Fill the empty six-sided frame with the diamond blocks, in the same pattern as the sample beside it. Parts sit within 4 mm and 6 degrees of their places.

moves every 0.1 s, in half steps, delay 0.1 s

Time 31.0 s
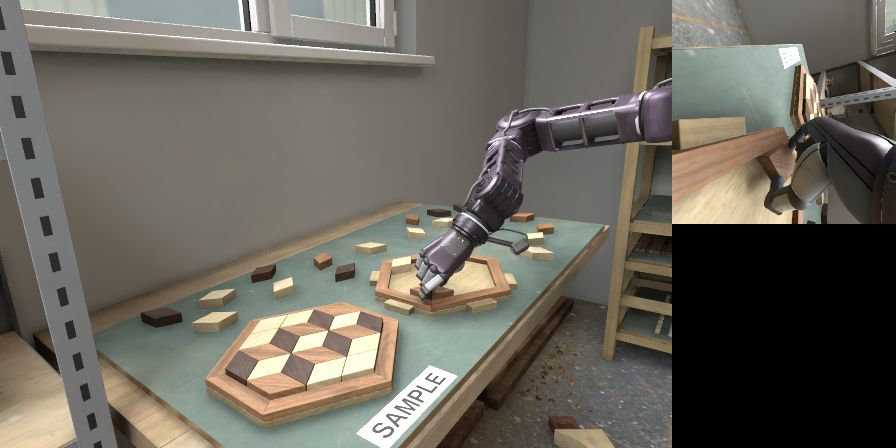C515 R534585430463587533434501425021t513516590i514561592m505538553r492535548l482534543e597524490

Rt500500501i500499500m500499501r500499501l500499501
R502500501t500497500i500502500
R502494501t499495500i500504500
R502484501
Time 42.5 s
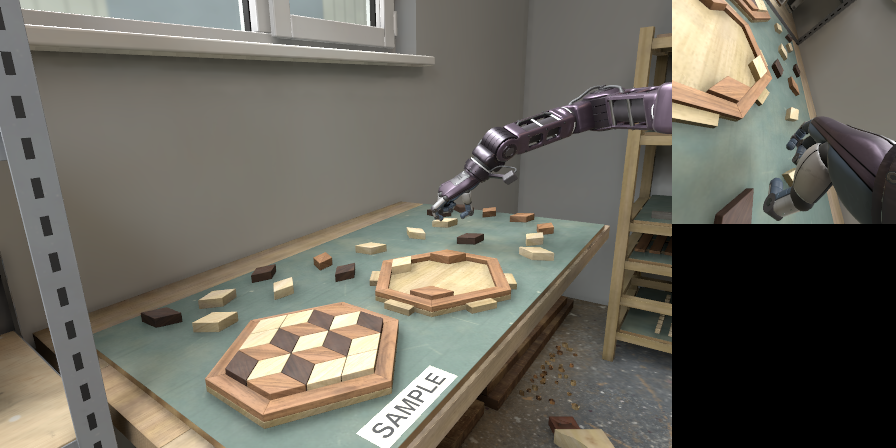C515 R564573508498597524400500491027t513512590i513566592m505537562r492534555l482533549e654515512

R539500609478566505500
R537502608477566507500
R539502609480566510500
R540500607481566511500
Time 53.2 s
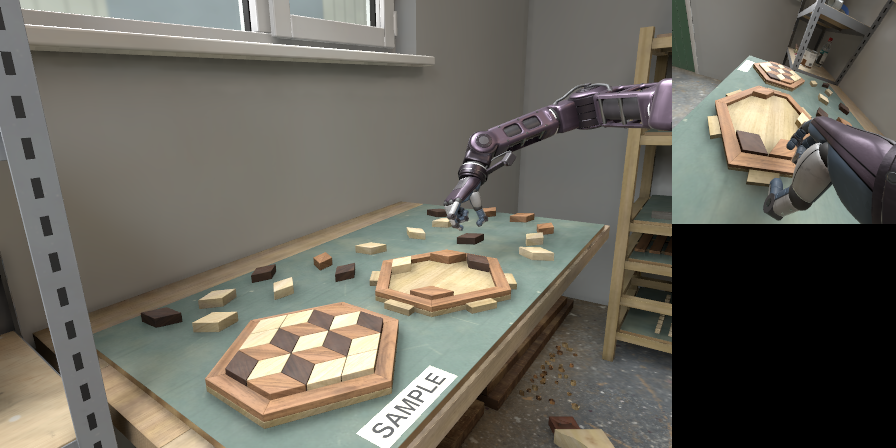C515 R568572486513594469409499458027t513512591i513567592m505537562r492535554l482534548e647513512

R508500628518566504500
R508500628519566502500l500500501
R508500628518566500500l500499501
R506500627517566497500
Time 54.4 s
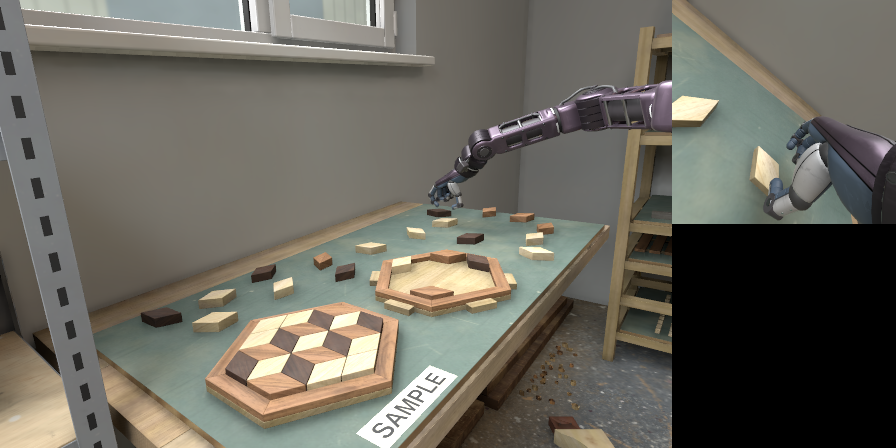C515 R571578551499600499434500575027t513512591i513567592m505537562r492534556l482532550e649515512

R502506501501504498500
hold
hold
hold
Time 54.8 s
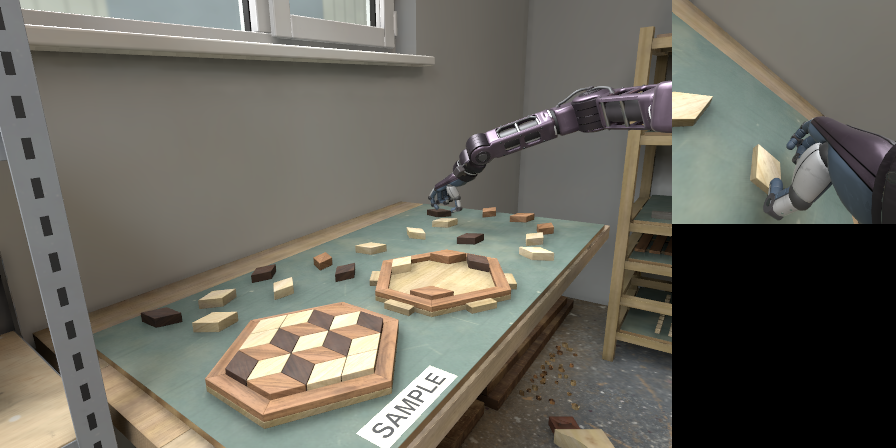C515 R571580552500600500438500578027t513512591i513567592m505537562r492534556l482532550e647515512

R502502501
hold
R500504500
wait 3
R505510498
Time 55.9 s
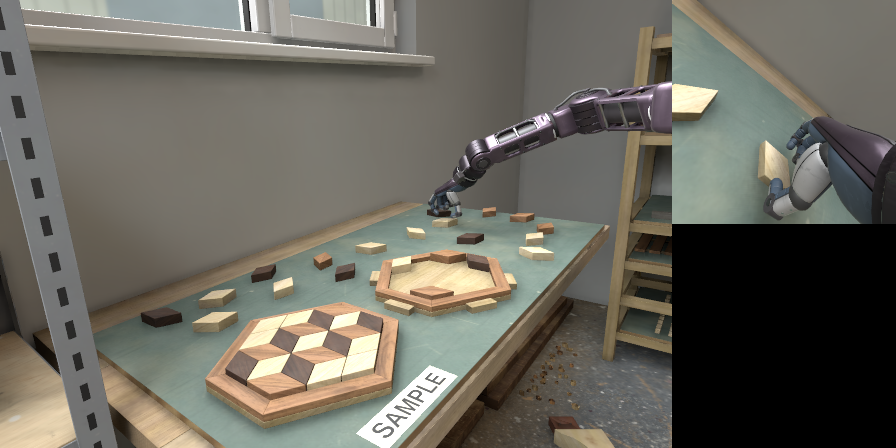C515 R571584551500600500437500578027t513512591i513567592m505537562r492534556l482532550e646516512

R504518502
R502510501
hold
hold
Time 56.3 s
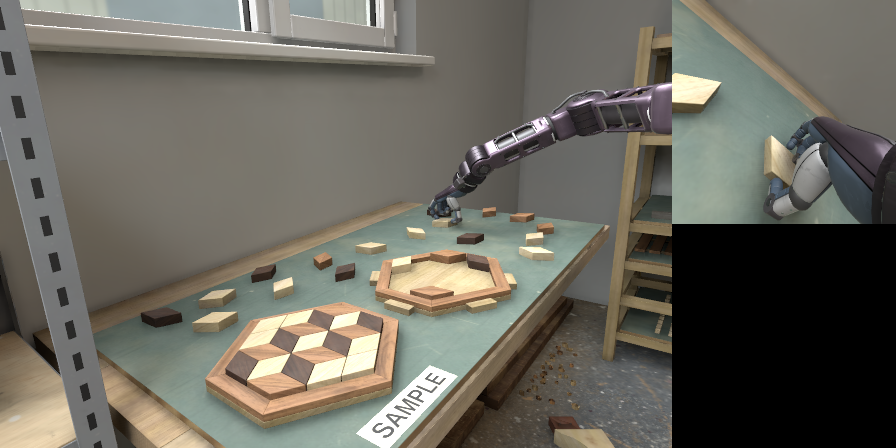C515 R571587551500600500437500578027t513512591i513567592m505537562r492534556l482532550e645516512

hold
Rt501505500i501495500
hold
Ri501495500
Rt500499499i500499499
Rt499500499i500497498m500500499r500500499l500501499
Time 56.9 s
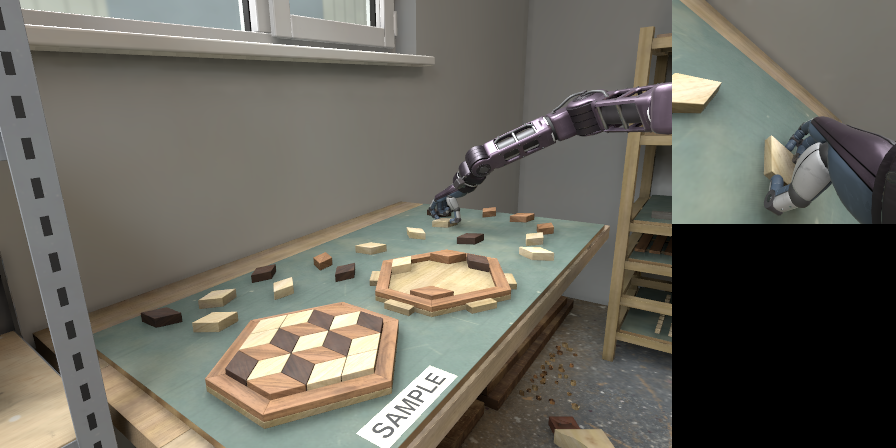C515 R571587551500600500437500578022t514516591i514563592m505537562r492534556l482532550e645517512

Rt500503499i501494498m500500497r500500497l500500498
Rt500506499i501493498l501500498
Ri501495499m500500497l501500498
R502494501t501508499i501493499m500500497r500500498l501500498
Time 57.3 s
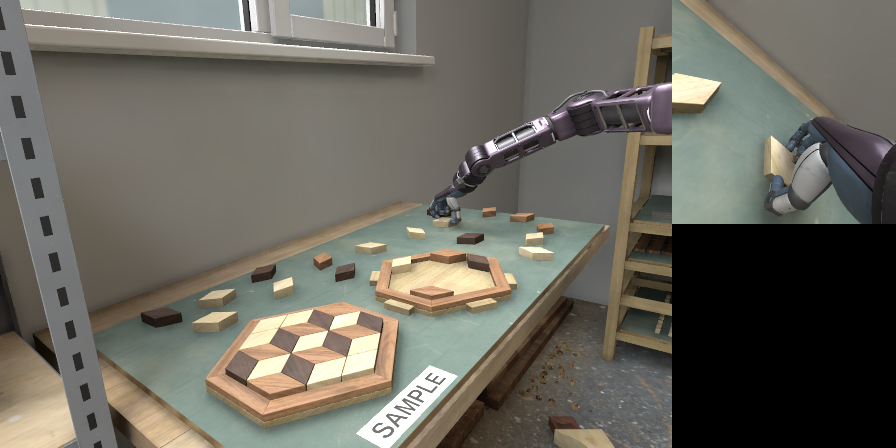C515 R571587551500600500437500578021t513515590i514561591m505537560r492534554l482533549e645517512

R502482501r500500498
R502462496499498502500m500500497r500500498l500500498
R500444487499492502500t501508498r500500498l500500498
R497438459497486501500
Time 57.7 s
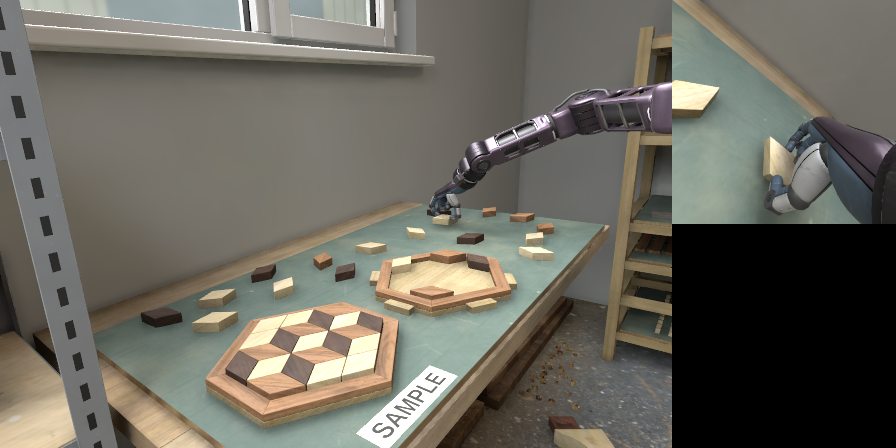C515 R571583551500600500437500578021t513516591i514561592m505537557r492534551l483533546e647516512

R490446422497478501500m500500498r500500498l500501498
R483464392499474502500
R480484378499474502500
R480498373496474503500m500501498r499501499l500501499
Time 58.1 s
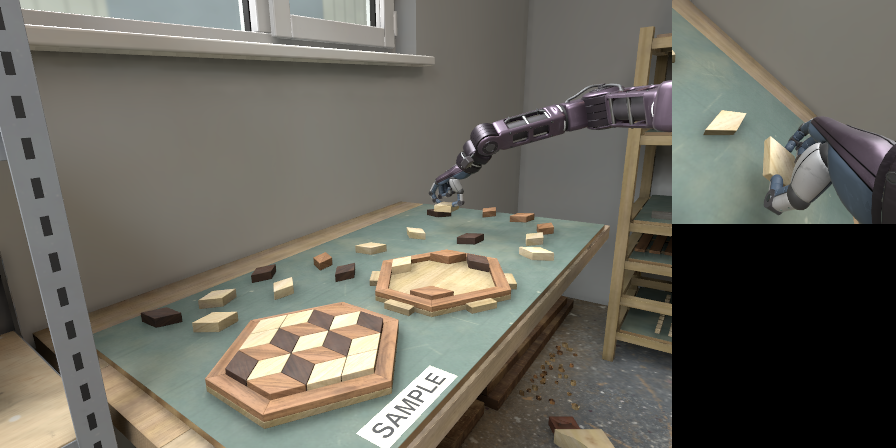C515 R568572537499600500427499568021t514516591i514561592m505537554r492534549l482534544e653514512

R480504373495472502500
R480504373496472500500
R480502373497472501500
R481502372496472503500r500501499l500501499e451496501
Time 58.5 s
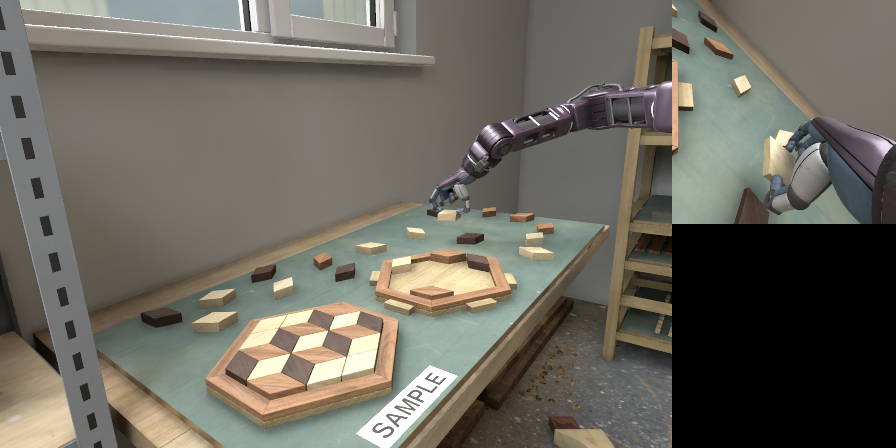C515 R564572511498600498416499554021t514516591i514561592m505538552r491534548l482534543e651514512

R482502374495474502500e441496499
R481502376495474502500e432498494
R481506381497474501500e425502491
R485512396497474501500e428504488
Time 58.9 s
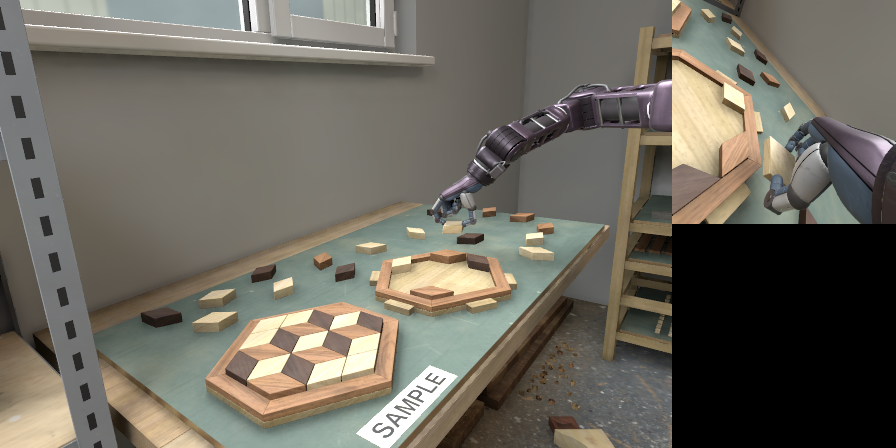C515 R559572485497600496407499537021t514516591i514561592m505538552r492535547l482535543e642514511

R488522417497478501500e437506488
R494526446497482501500
R499524475497488501500
R501516494
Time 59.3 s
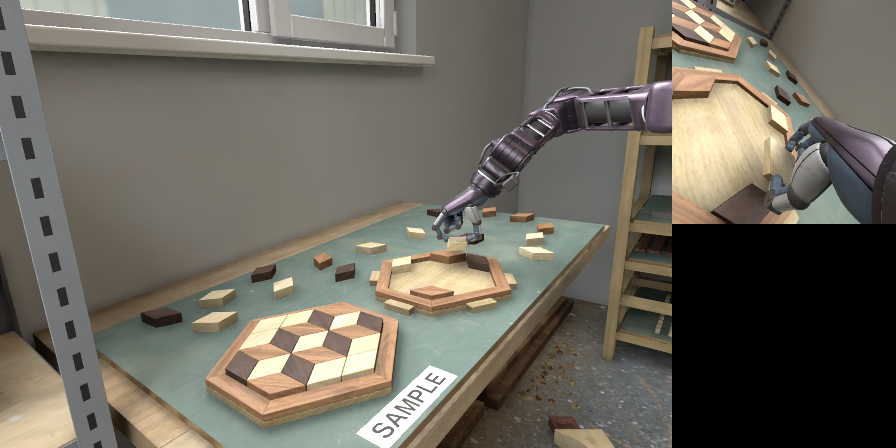C515 R556576467498600494403499522021t514516591i514561592m505538552r492535547l482535542e631515509

hold
R502502501
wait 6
R503500504
hold
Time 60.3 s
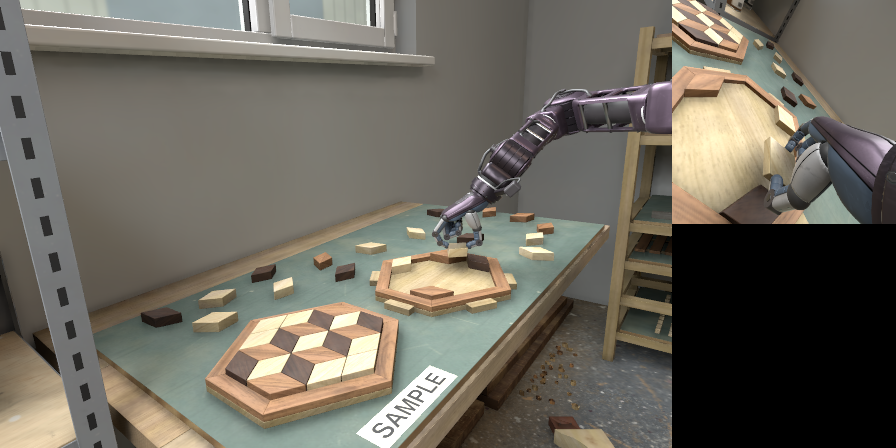C515 R556578466498600493402499520021t514516591i514561592m505538552r492535547l482535542e630516509

hold
R502500501
hold
R503502499501498498500
R504510497507496494500
R504516497507496494500
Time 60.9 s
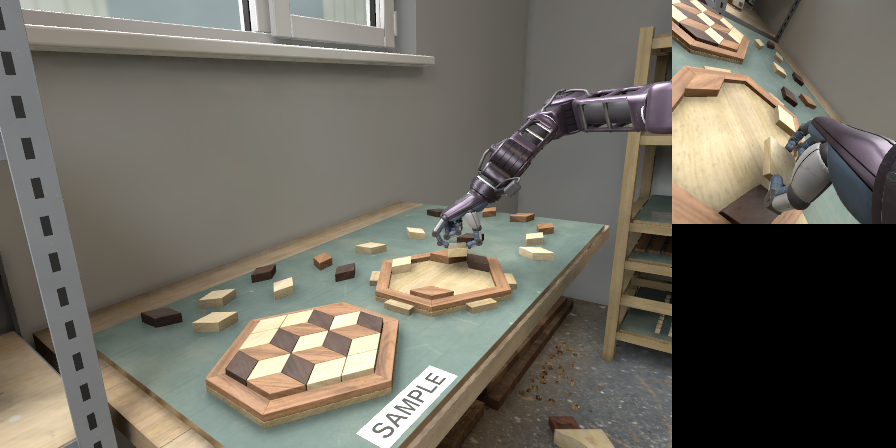C515 R556578466499600494402500519021t514516591i514561592m505538552r492535547l482535542e630516509

R503522499
R504522502
R505518504
R505514504
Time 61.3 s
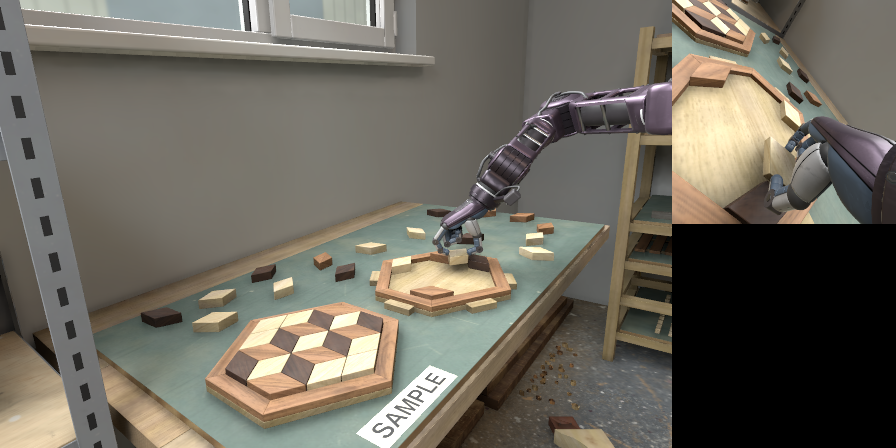C515 R556582466501600497402501518021t514516591i514561592m505538552r492535547l482535542e628517509

R507510508
R507506508
R506504507
hold
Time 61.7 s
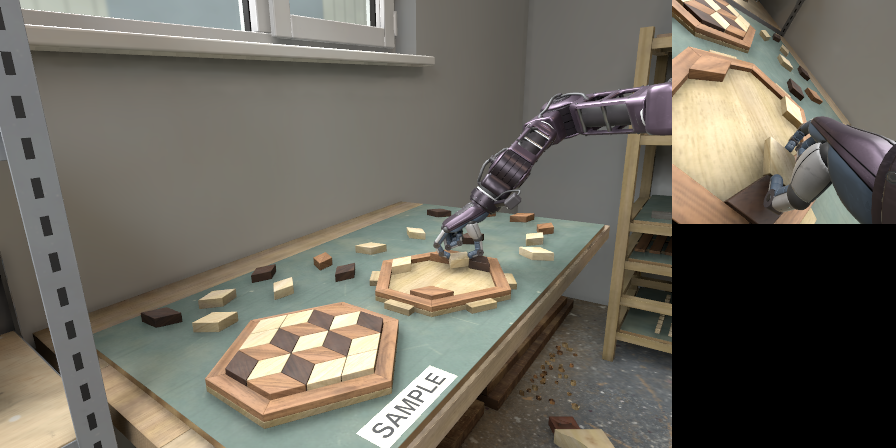C515 R557583467501600497402501518021t514516591i514561592m505538552r492535547l482535542e629517509

hold
hold
R504502502t500504499i500497499
Rt499500500i500499500
R504500502t500498500i500502500
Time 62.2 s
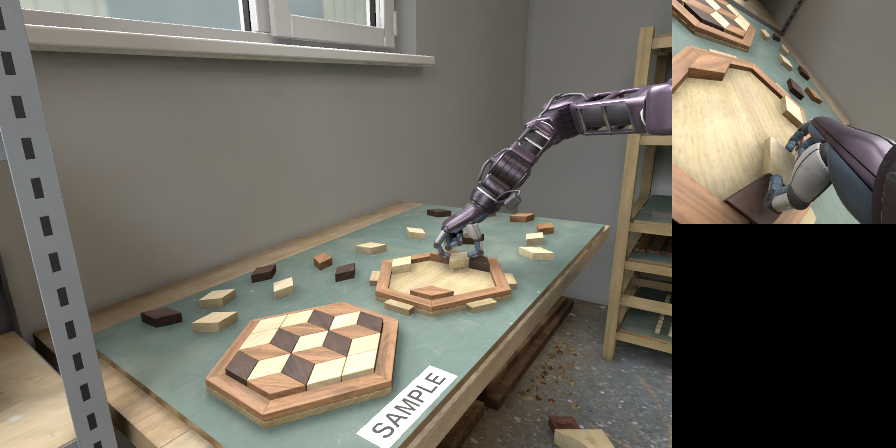C515 R557583467501600497402501518021t514516591i514561592m505538552r492535547l482535542e629517509

R502494501t498495500i500504500
R502484501t499495500i500504500
R503470504500502500500t500498500i500504500m500500502r500500501l500499501
R505458522497510501500m500499505
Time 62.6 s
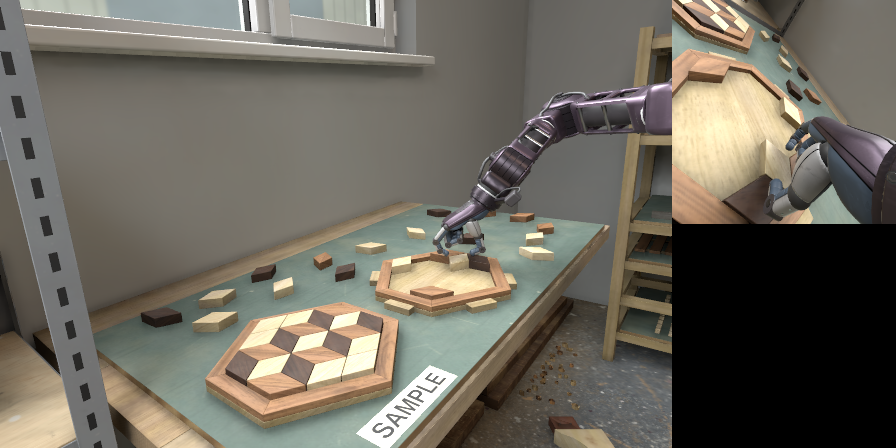C515 R557581467501600497402501518028t513511591i514565592m505538552r492535547l482535542e629517509

R507452545495518502500i499501499r500499505l500498504
R512462581492528503500t500501499m500500505r500499504l500499503
R517478610489534504500m500500505l501499505
R520490627488538506500r500500502
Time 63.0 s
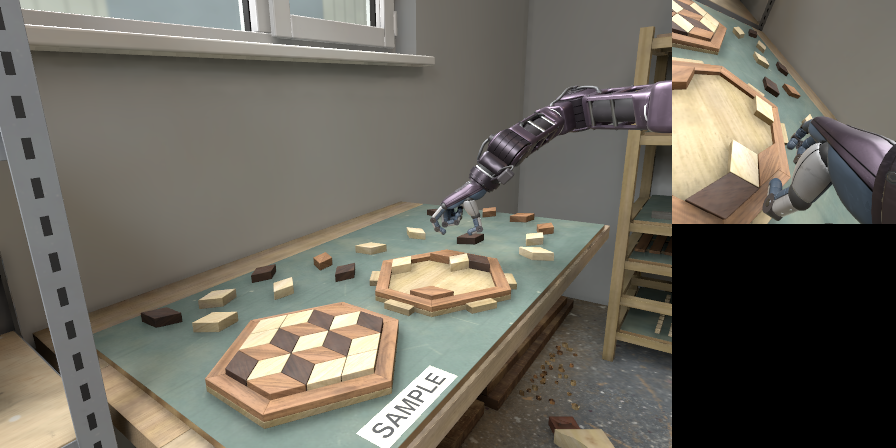C515 R559573478499600493405501532027t513512591i513567591m505537558r492534552l481534546e637514511

R520498631488540506500m500499503l501499503
R520502631490540506500r500500502
R520502631492540507500r500500502l500500501
R521502629492540507500
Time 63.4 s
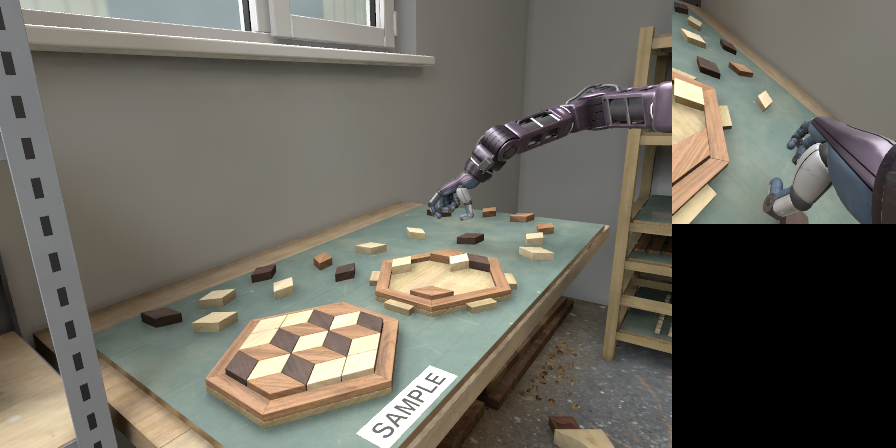C515 R562572504492599486418501557026t513512590i513567591m505536562r492534554l482532549e651514512

R521500629492540507500r500500501
R521502629493540510500
R520502627493540510500
R521502627495540511500
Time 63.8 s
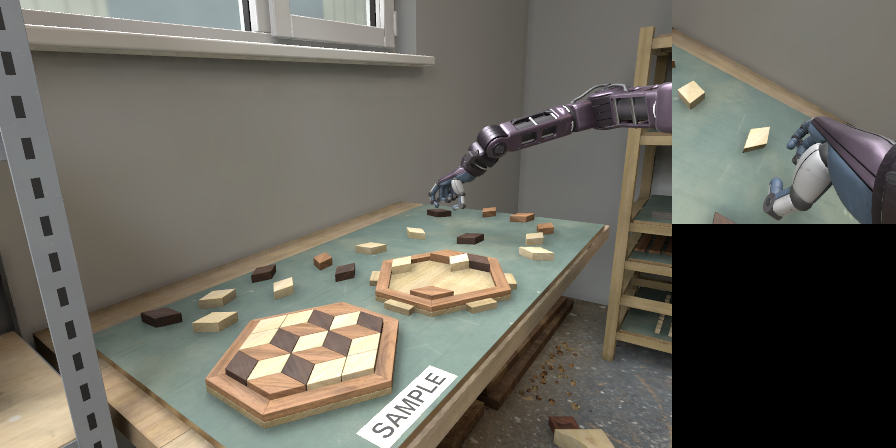C515 R566572530482597484436501577026t513512590i513567591m505536562r492534555l482533550e656514512

R521502629495540511500
R521502629495540511500
R520502627497540512500
R518508621498540510500e440504500
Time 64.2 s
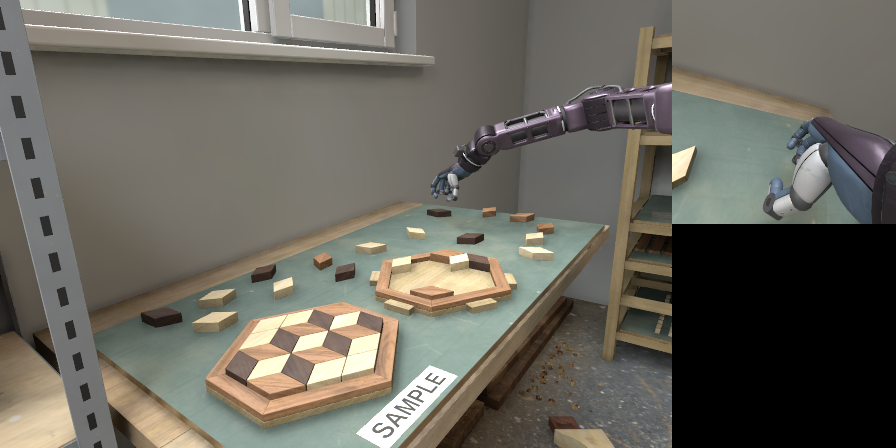C515 R569572556470594486460501592026t513512590i513567591m505536562r492534555l482533550e653515512

R517516614499540511500e428506497
R513528590499536511500
R510538562500530509500
R504536533501520507500
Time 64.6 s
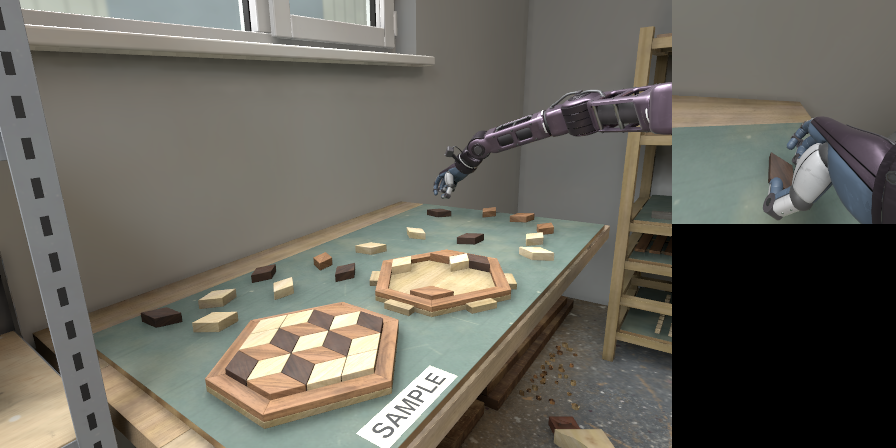C515 R572576577460592493485501599026t513512590i513567591m505536562r492534555l482533550e642516511

R502526514500512504500
R503516504
R502506501500502500500
hold
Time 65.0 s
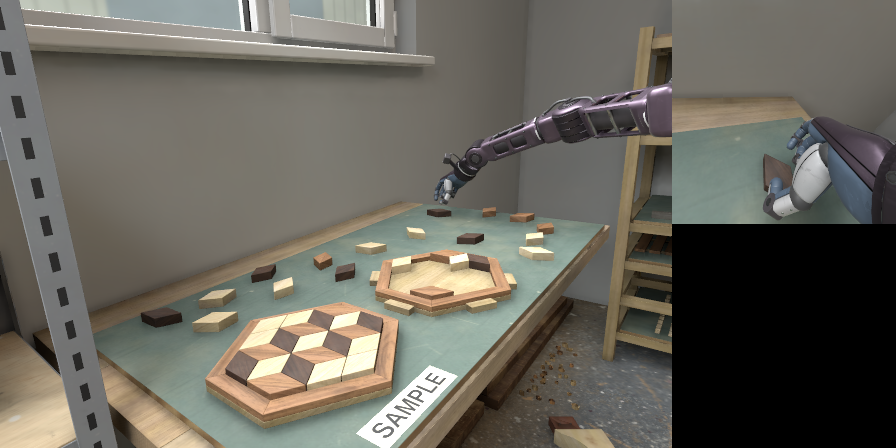C515 R572580580458591496493500600026t513512590i513567591m505536562r492534555l482533550e637520510

hold
hold
R503502499
R503504499
R503510499500502500500
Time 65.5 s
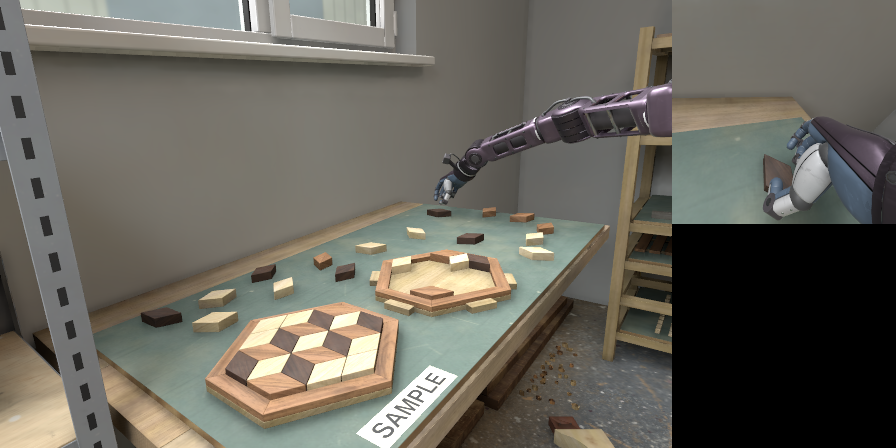C515 R572580580458591497493500600026t513512590i513567591m505536562r492534555l482533550e637520510

R504520497
R504528497
R503532499
R502528501
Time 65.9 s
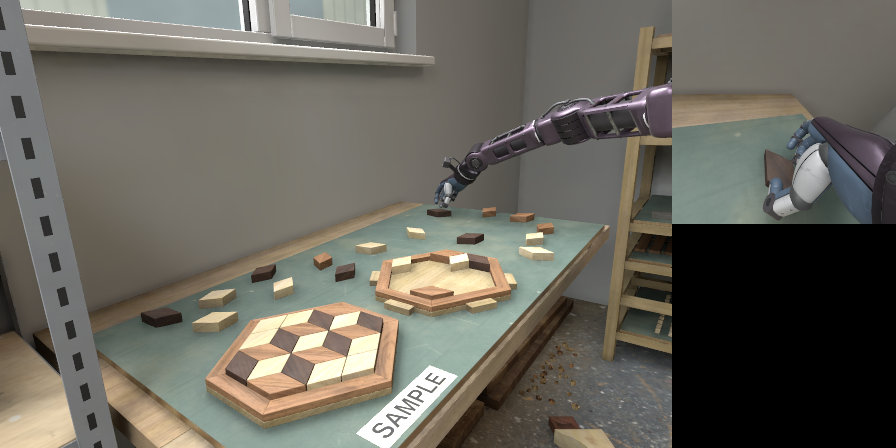C515 R572583579458591497494500600026t513512590i513567591m505536562r492534555l482533550e636521510

R502520501
hold
hold
hold
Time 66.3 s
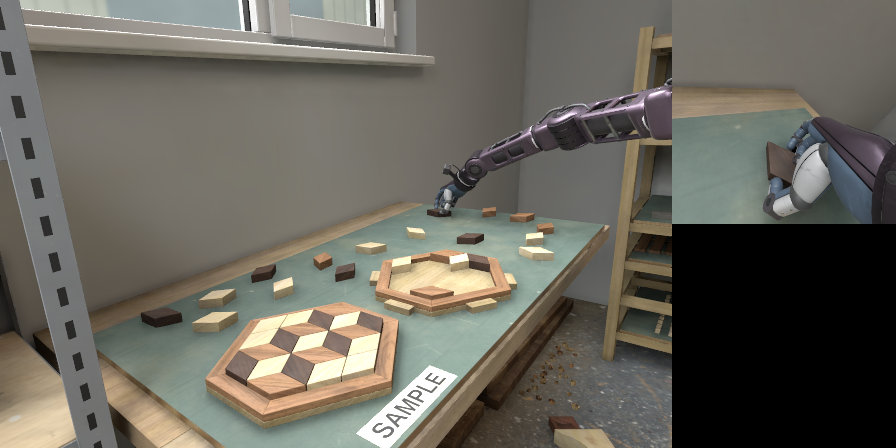C515 R572587579458591497494500600026t513512590i513567591m505536562r492534555l482533550e634523509

Rt500504500i500495500
hold
hold
Rt501502500i501495500
Rt500499500i500498500
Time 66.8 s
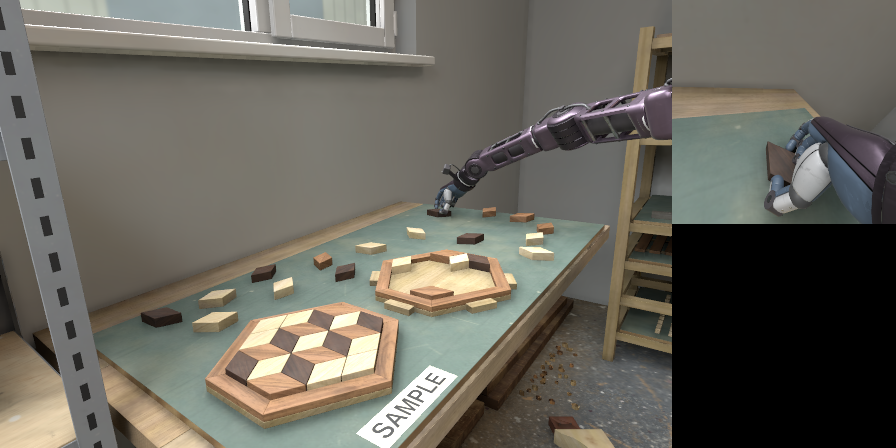C515 R572587579458591497494500600021t513515590i514562591m505536562r492534555l482533550e634523509

Rt500502500i501496499m500500498r500500498l500500498
R502494501t500503499m500500497l501500498
R503482499t500506499i501495499r500500498
R503462495500492500500m500500497r500500498l501500498
R500442487502478501500t500506499i500494499r500500498
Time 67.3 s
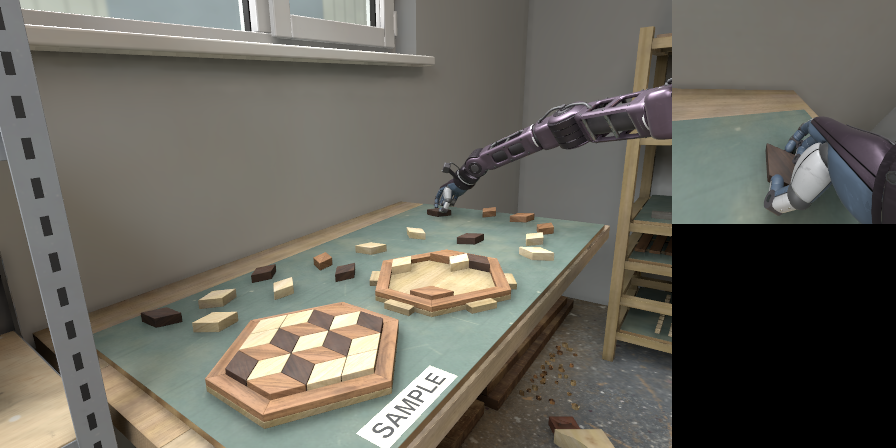C515 R572585579458591497494500600020t514516591i514561591m505536560r492534553l483533548e635522510

R493438459500460500500t500503499i500496499m500500497r500500498l500500498
R484448422500442500500r500500498
R478468392499432502500m500501498r500501498l500501499
R474484377499428502500t500504499i501495498l500501499
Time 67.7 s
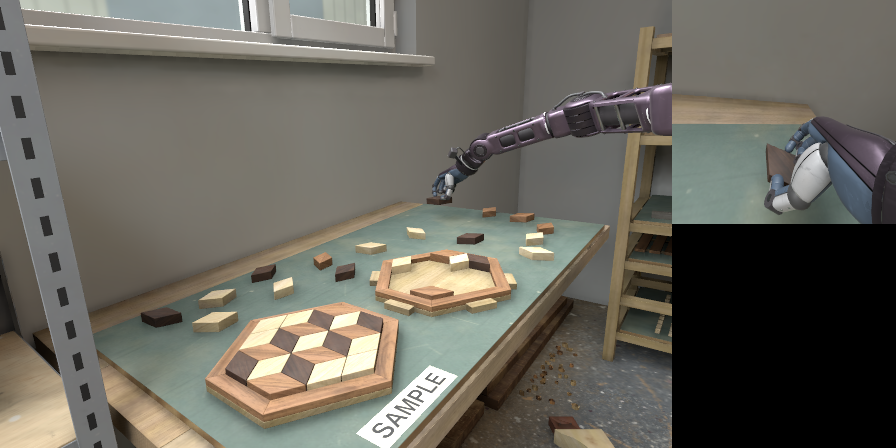C515 R570574571460591487469500595020t513516591i514561592m505536556r492534551l483533546e645517512

R473498374497428501500t500505499i501494498m500501499l500501499
R471502374497428501500t500506498m500500498r500501498l500501498
R471504374497428501500i501493497m500500498
R470504371497428501500t500507498i501492497
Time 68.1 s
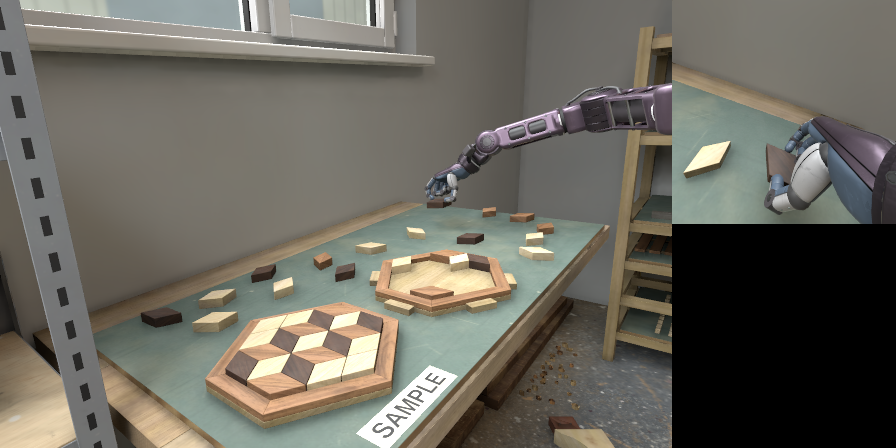C515 R565572545470591470428499569021t513516591i514561592m505537555r492535549l482534545e652515512

R470504373497428501500r499501499
R470502373497428501500
R470502371497426501500e443504499
R470504368496426500500e429504495
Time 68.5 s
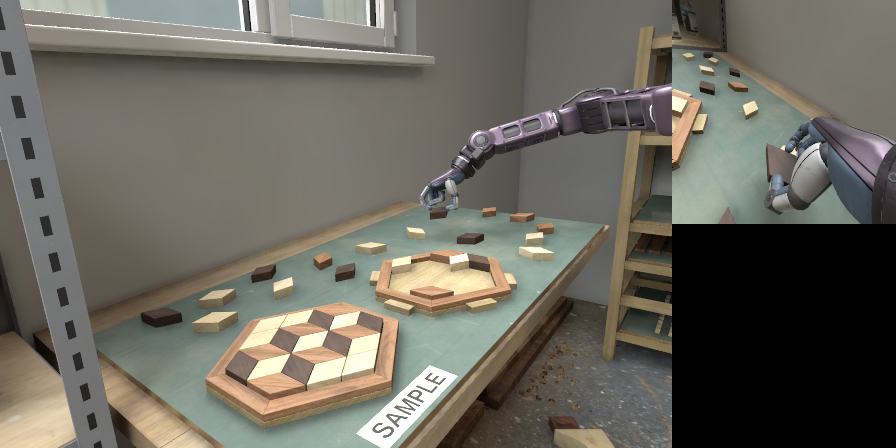C515 R559572520488590459404499526021t513516591i514561592m505537553r491536548l482535543e649516512

R469502370496428498500e420506491
R470502371498430499500e411512487
R472502372498430499500t500506498i501493498m500501499r500500499l500500499e406512480
R472506376498430499500t501504499i501495499e399514470
